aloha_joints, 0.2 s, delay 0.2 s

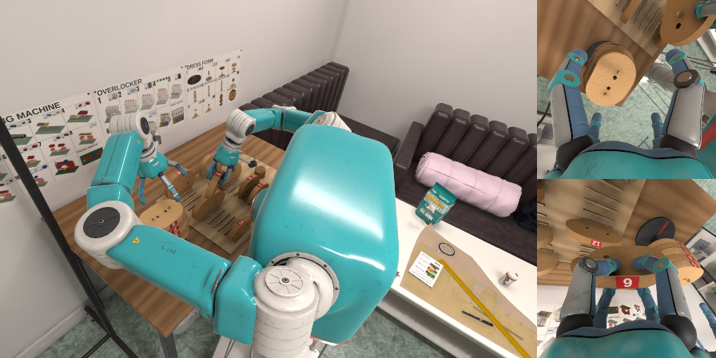R joints 41 57 -38 139 66 -95 27, 352 -206 270, 25 18 -95, 61 73 30, 27, tips 0 -19 122, 20 0 123, 0 21 122, -21 0 122. L joints 85 13 -60 66 -87 95 -49, 452 -49 318, -20 -17 -96, -42 -87 25, 125, tips 0 69 123, 69 0 123, 0 -69 123, -69 0 123. Torso joints 528. Base. Camera 58 477 917, 13 -75 -65, -95 -28 13
[1.476, 0.231, -1.042, 1.143, -1.520, 1.651, -0.856, 0.99, 0.000, 0.069, 0.123, 0.069, 0.000, 0.123, 0.000, -0.069, 0.123, -0.069, 0.000, 0.123, 0.720, 0.990, -0.672, 2.420, 1.148, -1.656, 0.468, 0.21, 0.000, -0.019, 0.122, 0.020, 0.000, 0.123, 0.000, 0.021, 0.122, -0.021, 0.000, 0.122, 0.528, 0.000, 0.000, 0.000]

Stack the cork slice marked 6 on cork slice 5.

[1.446, 0.248, -0.981, 1.142, -1.455, 1.612, -0.612, 0.99, 0.000, 0.069, 0.123, 0.069, 0.000, 0.123, 0.000, -0.069, 0.123, -0.069, 0.000, 0.123, 0.738, 1.014, -0.541, 2.426, 1.193, -1.550, 0.201, 0.09, 0.000, 0.011, 0.100, -0.023, 0.000, 0.083, 0.000, -0.021, 0.084, 0.022, 0.000, 0.085, 0.528, 0.000, 0.000, 0.000]
